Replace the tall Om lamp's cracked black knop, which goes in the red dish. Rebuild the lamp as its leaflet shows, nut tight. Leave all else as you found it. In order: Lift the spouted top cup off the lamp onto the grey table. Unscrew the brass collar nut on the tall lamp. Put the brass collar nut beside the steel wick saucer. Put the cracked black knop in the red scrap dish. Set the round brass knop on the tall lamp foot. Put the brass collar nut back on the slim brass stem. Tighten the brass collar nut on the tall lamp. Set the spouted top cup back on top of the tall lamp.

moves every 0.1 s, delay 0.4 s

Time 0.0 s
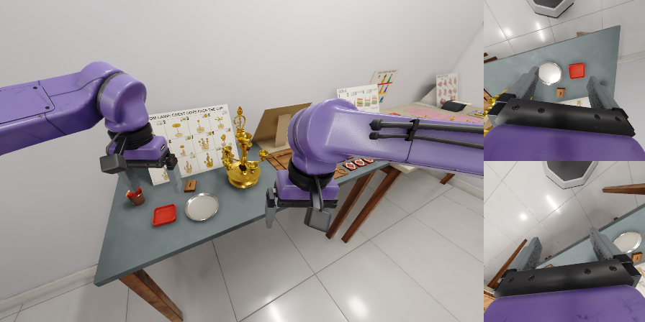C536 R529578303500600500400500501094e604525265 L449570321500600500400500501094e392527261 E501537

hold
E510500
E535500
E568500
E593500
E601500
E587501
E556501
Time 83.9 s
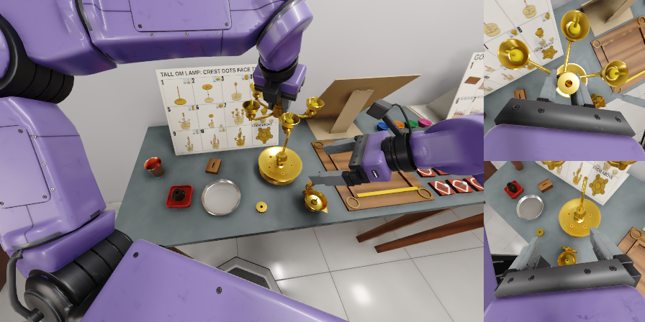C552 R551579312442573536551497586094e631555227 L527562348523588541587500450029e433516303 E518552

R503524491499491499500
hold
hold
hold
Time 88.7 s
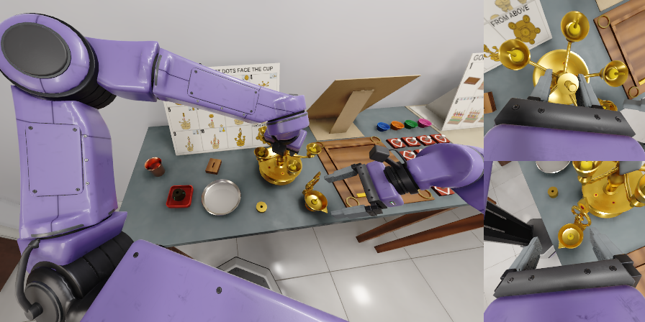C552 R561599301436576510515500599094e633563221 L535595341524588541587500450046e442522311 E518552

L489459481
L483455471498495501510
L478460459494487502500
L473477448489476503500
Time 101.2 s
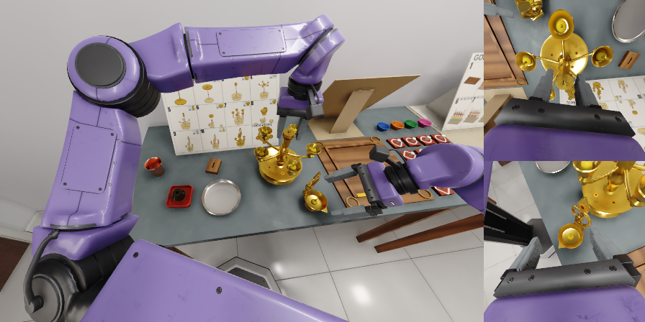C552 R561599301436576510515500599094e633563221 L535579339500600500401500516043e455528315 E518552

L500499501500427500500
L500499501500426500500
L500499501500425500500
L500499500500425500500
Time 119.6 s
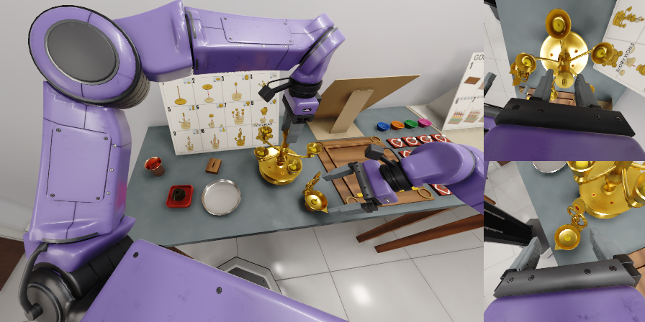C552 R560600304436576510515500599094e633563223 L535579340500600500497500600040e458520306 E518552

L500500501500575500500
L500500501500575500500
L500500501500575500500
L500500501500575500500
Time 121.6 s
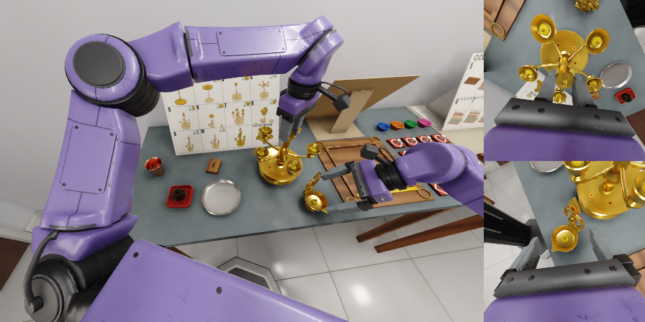C552 R560602305436576510515500599094e633563225 L535580340500600500419500442033e455527314 E518552

R500500500
hold
hold
hold
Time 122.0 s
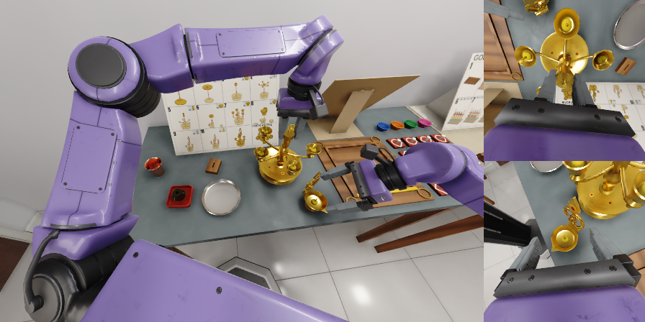C552 R560602305436576510515500599094e633563225 L535580340500600500400500509033e455528315 E518552

hold
hold
hold
R500500501
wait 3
L500500500500500500510
hold
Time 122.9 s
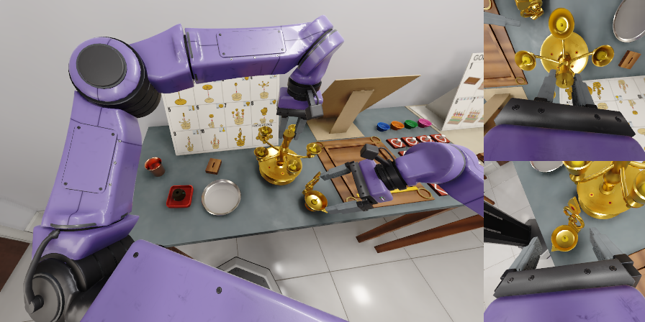C552 R560602305436576510515500599094e633563225 L535580340500600500401500515033e455528315 E518552

L500500500500496500500
L500500500500477500500e501497497
L500500500500454500500
L500499500500437500500
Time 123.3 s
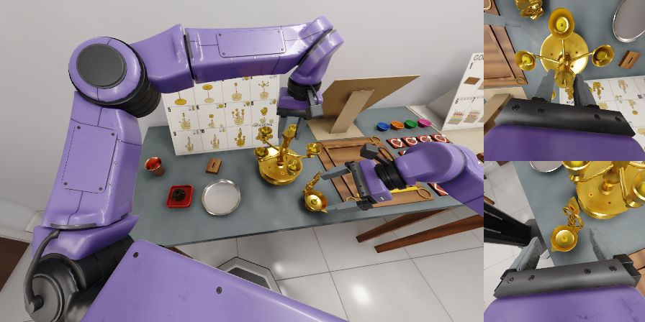C552 R560602305436576510515500599094e633563225 L535580340500600500401500515043e455528315 E518552

L500499499500429500500
L500499500500427500500
L500500500500426500500
L500500500500425500500
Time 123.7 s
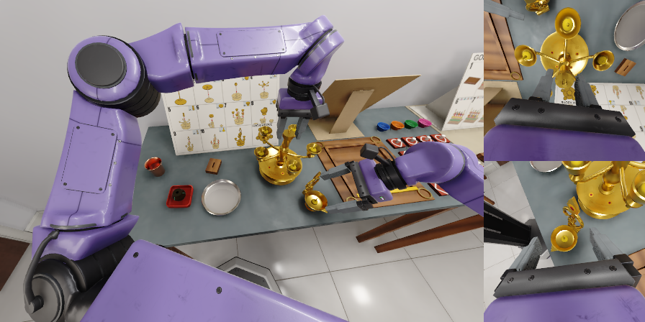C552 R560602305436576510515500599094e633563225 L535580340500600500400500495043e455528314 E518552

L500500500500425500500
L500500500500425500500e500495496
R499501500 L500499500500425500500
R496507501 L500499500500425500500
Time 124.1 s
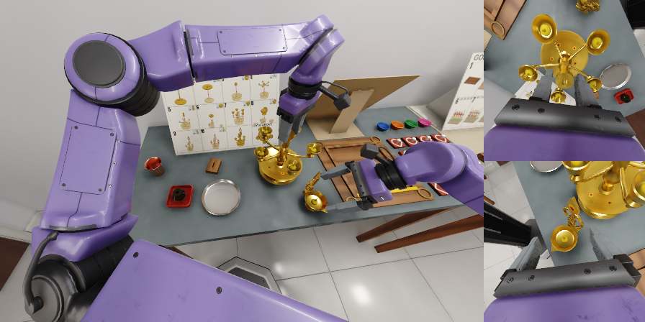C552 R560602305436576510515500599094e633563225 L535579340500600500434500425043e455527314 E518552

R492515502 L499499500500425500500
R487524503 L499500500500425500500
R484530503 L500500500500425500500
R485528503 L500500500500425500500
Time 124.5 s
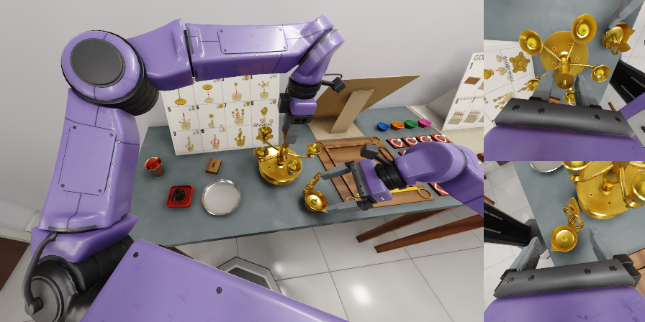C552 R560602305436576510515500599094e633563225 L535580340500600500521500402043e456526313 E518552

R487524502 L500500500500425500500
R490519502 L500500500500424501500e503493493
R492514501 L500500500500424501500
R495509500 L500500499500425500500
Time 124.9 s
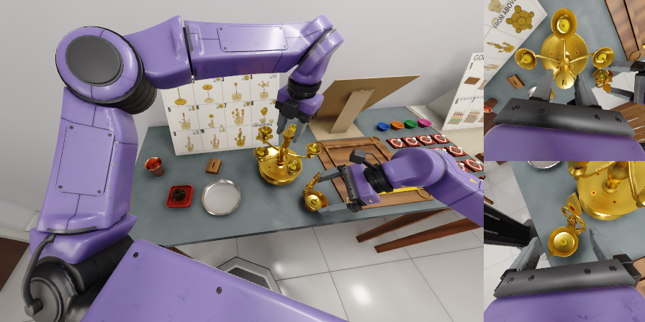C552 R557608306436576510515500599094e633564228 L535580340500600500581500441043e456525312 E518552

R497505500500500500460 L500500500500425500500
R499502500500500500460 L499499500500425500500
R499500500500500500460 L499500500500425500500
R500500500500500500490 L500500500500425500500
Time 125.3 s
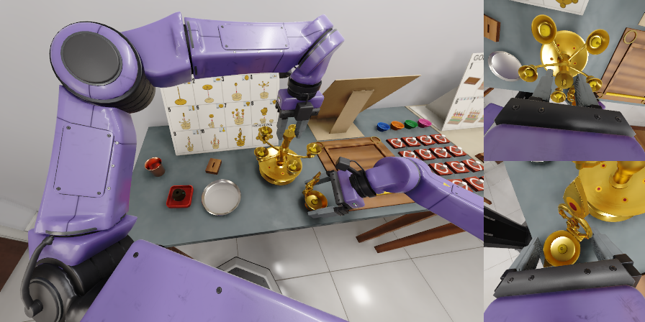C552 R553615307436576510515500599094e633565231 L535580340500600500598500521043e456523310 E518552

R500500500500500500490 L500500500500429500500
R500500500500500500490 L500500500500448500500
hold
L500500500500488500500
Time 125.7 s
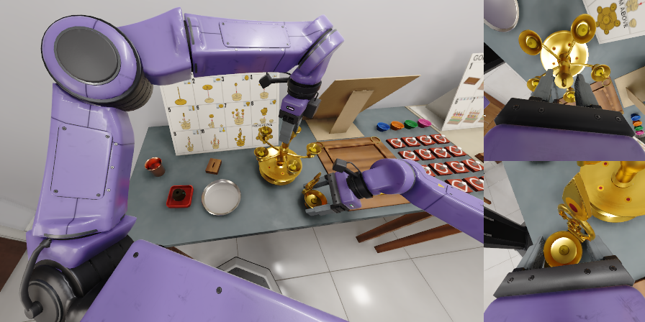C552 R552617307436576510515500599075e632565231 L535580340500600500541500591043e457521309 E518552

hold
hold
hold
hold
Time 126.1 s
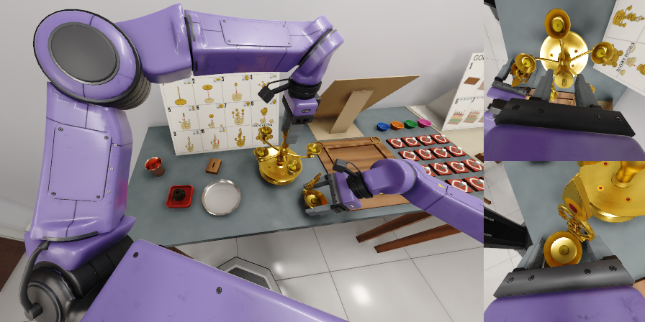C552 R552617307436576510515500599075e632565231 L535580340500600500489500599043e457520307 E518552

hold
R500493500 L500500500500500500460
R500486501 L500500500500500500460
R501476502500501500500 L500500500500500500460
R503470504500502500500 L499500500500504500500
R507466507500504500500 L499500500500523500500
